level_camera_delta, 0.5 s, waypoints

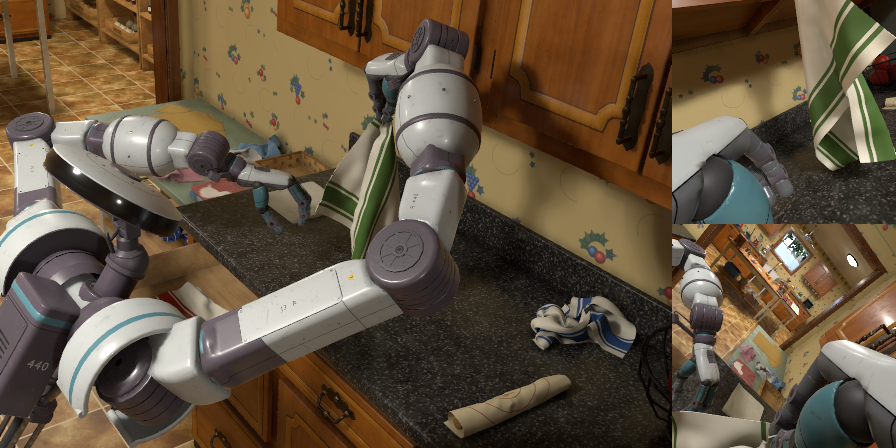R 134 557 1528, 7 93 36, -60 -25 76, 0, tips 21 50 154, 30 62 155, 4 62 155. L -58 900 1664, 40 90 -18, -91 37 -19, 35, tips 21 -30 153, 30 -86 154, 6 -86 154. Base. Camera 1957, 3 47 88, 100 -6 0

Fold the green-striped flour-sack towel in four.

R484460492500501502500t504536483i498476488m502488493 L501501500501501500501t500500500i500500500m500501500 B500500500
